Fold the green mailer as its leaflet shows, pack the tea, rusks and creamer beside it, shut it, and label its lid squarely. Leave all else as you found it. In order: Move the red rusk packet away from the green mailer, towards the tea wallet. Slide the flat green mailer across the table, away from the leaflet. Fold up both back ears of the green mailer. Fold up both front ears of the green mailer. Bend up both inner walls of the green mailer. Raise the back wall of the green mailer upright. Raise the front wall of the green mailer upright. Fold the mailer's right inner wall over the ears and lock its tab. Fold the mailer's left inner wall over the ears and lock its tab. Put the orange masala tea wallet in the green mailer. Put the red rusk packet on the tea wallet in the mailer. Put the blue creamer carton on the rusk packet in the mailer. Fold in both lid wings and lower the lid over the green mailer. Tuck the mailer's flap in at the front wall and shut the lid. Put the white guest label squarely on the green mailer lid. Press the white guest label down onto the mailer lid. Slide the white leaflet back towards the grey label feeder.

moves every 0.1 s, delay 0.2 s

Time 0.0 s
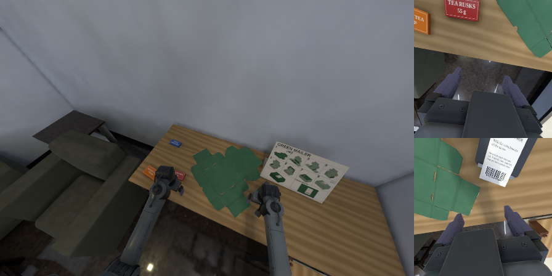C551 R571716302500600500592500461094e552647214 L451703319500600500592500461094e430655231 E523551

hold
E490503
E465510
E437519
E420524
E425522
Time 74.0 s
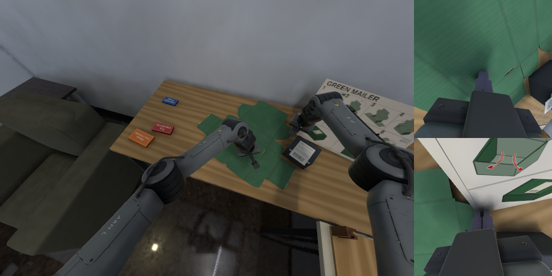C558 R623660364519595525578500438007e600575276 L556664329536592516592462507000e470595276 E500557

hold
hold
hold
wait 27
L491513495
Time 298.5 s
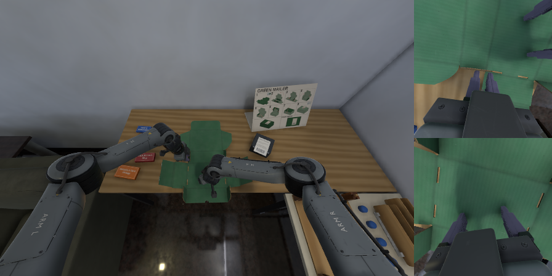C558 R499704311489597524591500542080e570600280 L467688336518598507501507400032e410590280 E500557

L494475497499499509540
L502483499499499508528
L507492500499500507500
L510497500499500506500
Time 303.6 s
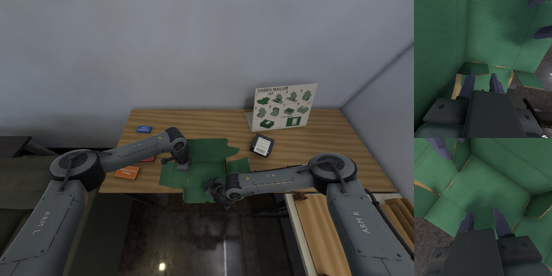C558 R502694300473583548567481571044e587592279 L469687320501600501501501400034e414590281 E500557

R503496487511486501500e519508489
R503496488511486501496e517509489
R503495488512486501500e513509490
R503496487513486501500e510512490
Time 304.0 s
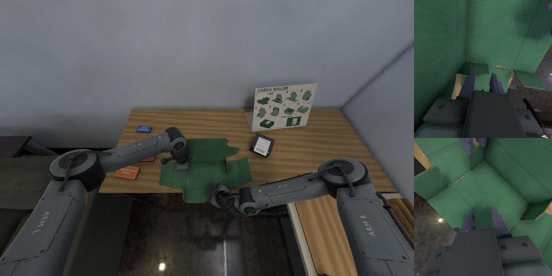C558 R503692294461574555552469580036e596595274 L469687320501600501501501400034e414589281 E500557

R502497488513487500500e509514490
R503499488513489499495e508517488
R503501487513490497500e506521486
R503505485513491495500e505524484
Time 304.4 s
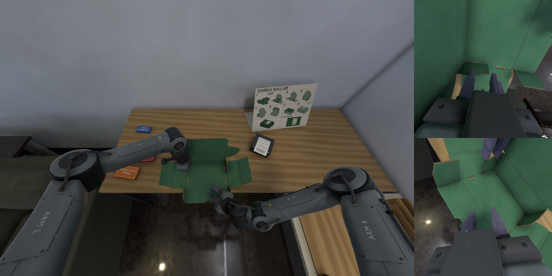C558 R505690289450564558535453581031e600600270 L469687320501600501501501400034e414589281 E500557

R502507485513493494500e502527483
R502509485514494493496e499530481
R502511485515495492500e497533478
R503513484515496491500e495534475
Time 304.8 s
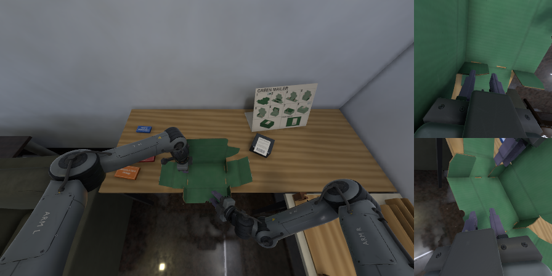C558 R506692283447556564521436574027e601612262 L469687320501600501501501400034e414589281 E500557

R503513484515497491500e493533473
R503513486515498491500e492532471
R502512489516499492500e491530470
R501510492517499495500e490528470
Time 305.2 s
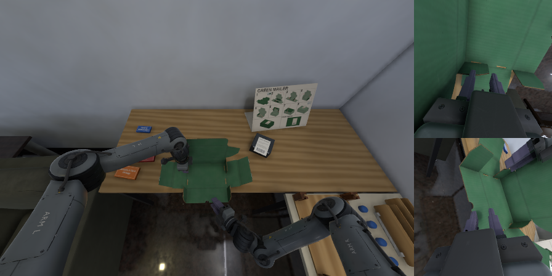C558 R507698276450547572507419558027e599626250 L469687320501600501501501400034e414589281 E500557

R502509496517499497500e490525471
R502507500518500499500e489522471
R501506501518500500500e488521469
R501506501518500500497e486520468
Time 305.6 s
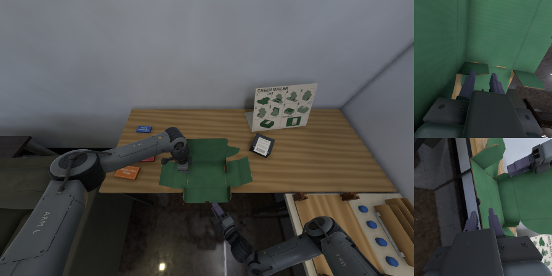C558 R508702274452530582500406535027e594638237 L469687320501600501501501400034e414589281 E500557

R500506503516500500500e484518471
R498505506514500501494e482515476
R494503512511500501500e482511484
R491502518507500500500e484508491
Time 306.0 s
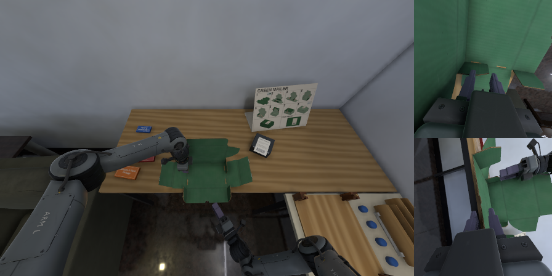C558 R508704275451508587500400509021e587645225 L469687320501600501501501400034e414589281 E500557

R488502524e487505496
R486501525e490503498
R491500516500500500500e494502499
R497500504
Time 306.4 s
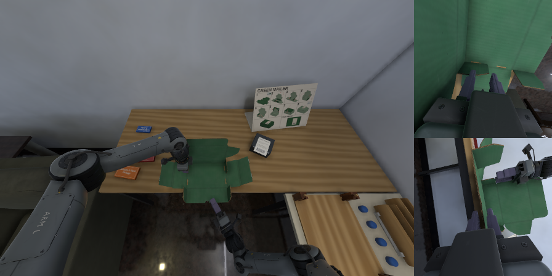C558 R504705284451499587501400500021e581648222 L469687320501600501501501400034e414590281 E500557

hold
R501500499500500500480
hold
hold
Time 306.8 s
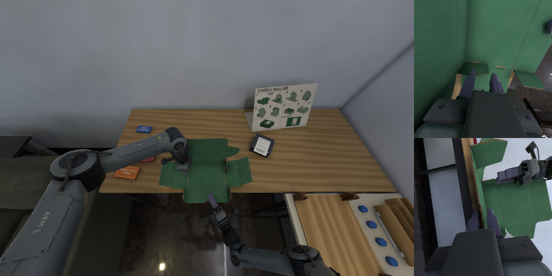C558 R502705287451499587501400500021e580648222 L469687320501600501501501400034e414590281 E500557

hold
hold
hold
hold
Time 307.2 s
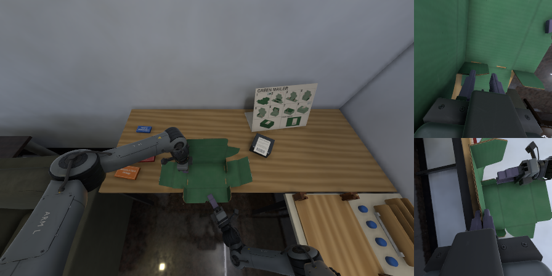C558 R502705287451499587500400499007e580648222 L469687320501600501501501400034e414590281 E500557

hold
R500498500491501500500e519495501
R500496501483500500500
R501494502481500500500
R500493502482500500500
R500493502481500500500
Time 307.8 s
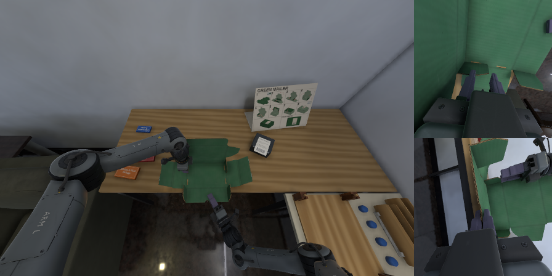C558 R502704287451517586500402520007e591644225 L469687320501600501501501400034e413589281 E500557

R500494503481500500500
R499494503481501500500
R499494503481501500500
R499495505481500501500
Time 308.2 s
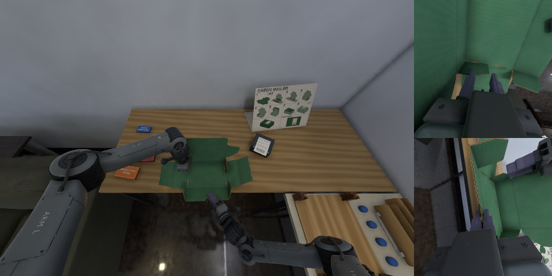C558 R502701288452541577499411546007e602637229 L469687320501600501501501400035e413589281 E500557

R499496505480500501500
R499495505480501500500
R498495506481501500500
R499496506481500500500
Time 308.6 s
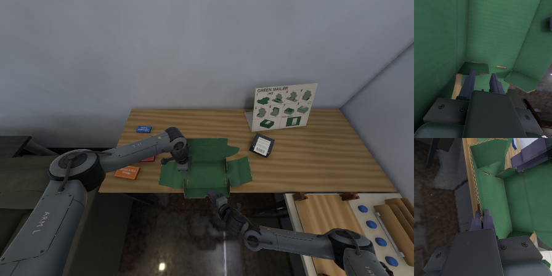C558 R502698289452562562499429570007e608630235 L469687320500600501502501400035e413589281 E500557

R499496507481500500500
R499497507481501500500
R499498507481501500500e491492522
R499498507480501500500
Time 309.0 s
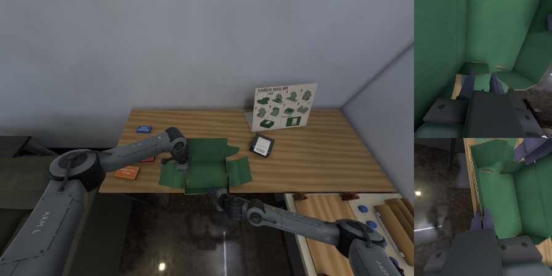C558 R502697292452577542498451587007e609625242 L469687320500600501502501400034e413589281 E500557

R499498508480501500500
R499499507480501500500
R500500507480501500500
R500500507480501500500
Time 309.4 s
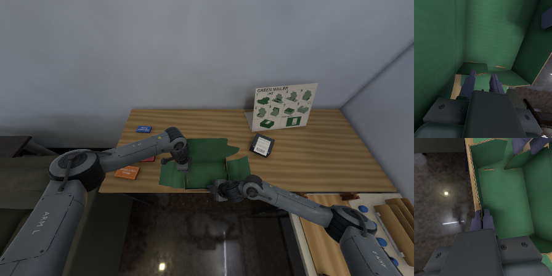C558 R502696294452586518498478598007e603622252 L469687319500600501501501400034e414589281 E500557

R500500506481501499500
R499500503488501499500
R500501501
hold
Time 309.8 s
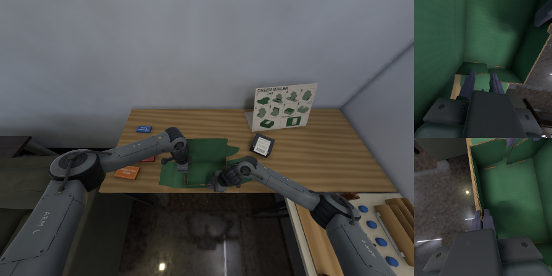C558 R502695297453588497498502600007e596620259 L469687319500600501501501400034e414589281 E500557

hold
L500501500499500500516
L500499500499499500533
L500499497
L501499494500500500540
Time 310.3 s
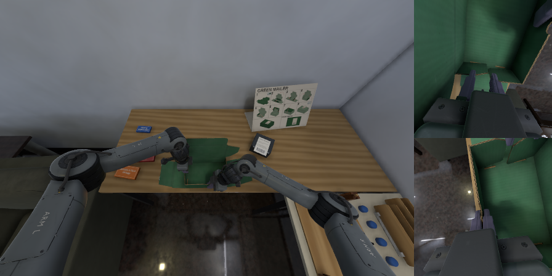C558 R502695297453588497498502600007e595620259 L469687320500600500501500400034e414589281 E500557

L501501493500500500536
L501502493
L500503493
L500504493499500500492
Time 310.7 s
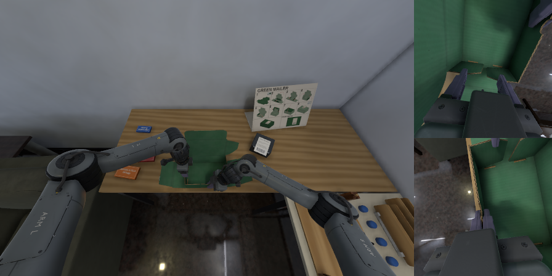C558 R502695297453588497498502600007e595620259 L470685317501600501502501400083e412589281 E500557

L500505496
L500506498499500500485
L500507500
L500507502
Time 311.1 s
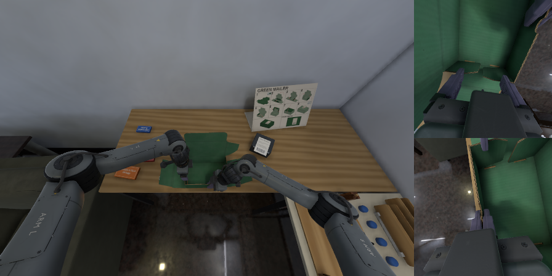C558 R502695297453588497498502600007e595620259 L470686315500600501502501400083e411590280 E500557

L500507504
L500508504
L500509504
hold
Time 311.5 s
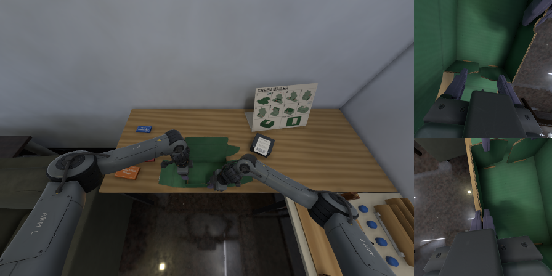C558 R502695297453588497499503600007e595620259 L470687315500600499502499400070e412590281 E500557

hold
Re501494504
R500501498e503485510
Re503480514
Re502479515
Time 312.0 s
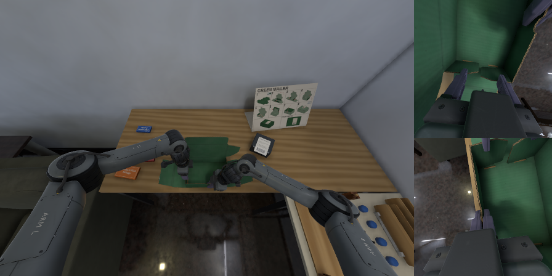C558 R502696297453588497499503600007e596617261 L470687315500600499501499400069e412590281 E500557

Re501478515
Re499478515
Re497478515
Re496477514
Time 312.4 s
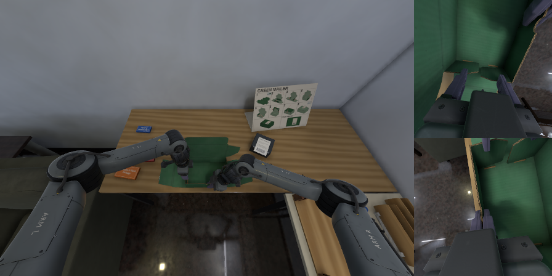C558 R502696297453588497499503600007e597607268 L470687315500600499501499400069e412590281 E500557

Re495479513
hold
hold
hold
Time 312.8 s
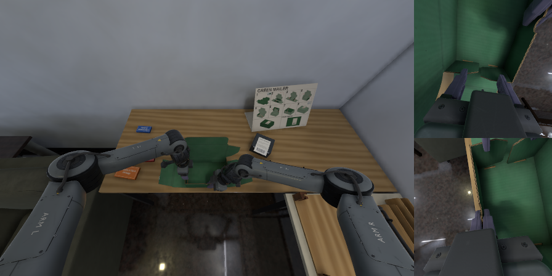C558 R502695297452588497499503600007e596599272 L470687315500600499501499400069e412590281 E500557

R500501498499500499515
hold
hold
hold
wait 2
